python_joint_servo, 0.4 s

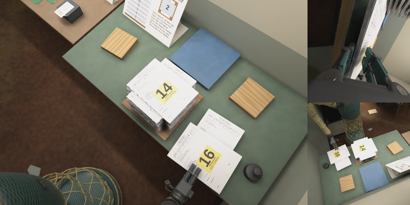R joints 139 33 -17 127 -36 56 81, 692 -453 49, 90 8 -42, 42 4 91, 32. Torso joints 617. Base. Camera 568 -405 1160, 22 28 -93, 67 -74 -7
arm.servo_j([2.425, 0.575, -0.298, 2.222, -0.636, 0.970, 1.422])
arm.gripper.move(0.032)
torso.move(0.617)
base.move(0.000, 0.000, 0.000)

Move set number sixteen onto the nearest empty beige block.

arm.servo_j([2.426, 0.578, -0.298, 2.220, -0.648, 0.967, 1.425])
arm.gripper.move(0.000)
